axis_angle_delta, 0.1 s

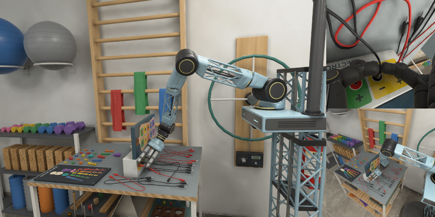R 788 -3 858, 49 37 -79, -1 91 42, 0, tips 0 -14 157, 30 109 170, 0 9 159, -30 106 170. Camera 542 1211 1394, 10 -98 -15, -99 -10 -4

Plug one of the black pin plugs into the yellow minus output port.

position: -0.2 0.0 0.0; rotation: -0.53 0.24 0.81 0.1; gripper: 1.7; thumb: 0.0 -0.8 0.1; index: 0.0 1.3 -1.0; middle: 0.0 1.1 0.1; ring: 0.0 1.6 -1.1
